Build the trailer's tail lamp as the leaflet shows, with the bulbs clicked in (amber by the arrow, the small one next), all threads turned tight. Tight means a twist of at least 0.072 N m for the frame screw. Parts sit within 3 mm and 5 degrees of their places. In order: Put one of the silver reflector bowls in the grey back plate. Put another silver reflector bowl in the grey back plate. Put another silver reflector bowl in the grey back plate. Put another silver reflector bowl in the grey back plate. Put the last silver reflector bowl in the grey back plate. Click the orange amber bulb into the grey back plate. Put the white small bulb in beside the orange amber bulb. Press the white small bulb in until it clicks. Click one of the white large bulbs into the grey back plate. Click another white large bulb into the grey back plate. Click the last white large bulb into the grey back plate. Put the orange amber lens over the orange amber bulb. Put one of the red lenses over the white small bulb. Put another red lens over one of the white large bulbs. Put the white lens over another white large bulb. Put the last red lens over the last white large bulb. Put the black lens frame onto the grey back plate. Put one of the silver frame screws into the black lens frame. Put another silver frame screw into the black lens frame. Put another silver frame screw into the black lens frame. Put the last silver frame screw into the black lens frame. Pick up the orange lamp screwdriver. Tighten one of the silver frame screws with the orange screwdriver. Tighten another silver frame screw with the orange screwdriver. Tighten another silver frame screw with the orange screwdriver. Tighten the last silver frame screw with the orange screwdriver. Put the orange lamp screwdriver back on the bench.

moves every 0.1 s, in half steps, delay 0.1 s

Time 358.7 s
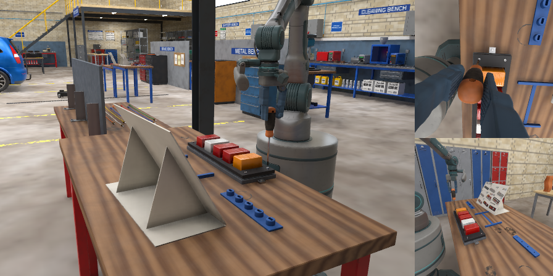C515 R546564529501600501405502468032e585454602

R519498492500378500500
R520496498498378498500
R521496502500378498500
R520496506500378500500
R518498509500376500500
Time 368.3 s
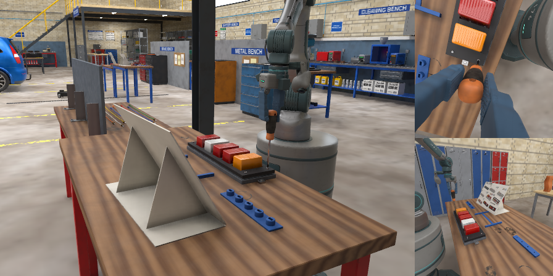C515 R554566534498600501597502526032e589454608

R505500483496626501500
R501500482498626500500
R496500480498626500500
R491500483498626500500
R487500486498626502500
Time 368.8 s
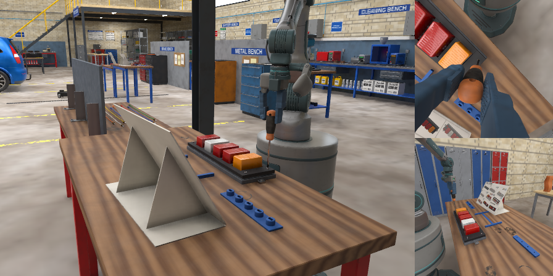C515 R554566529500600502567502426032e586454603

R484500491498626502500
R483500495498626502500
R480500500500626500500
R478500504500628500500
R479500508500628500500
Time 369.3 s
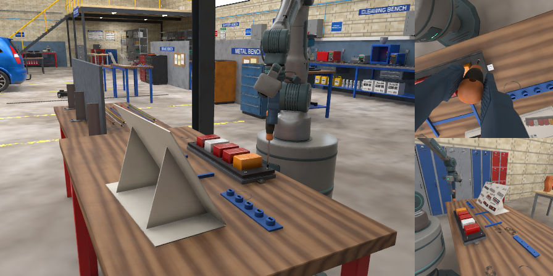C515 R550566527502600501474502403032e585454601

R484500513500626502500
R485500515502626500500
R487502519502626500500
R490500520502622500500
R496500519502600500500
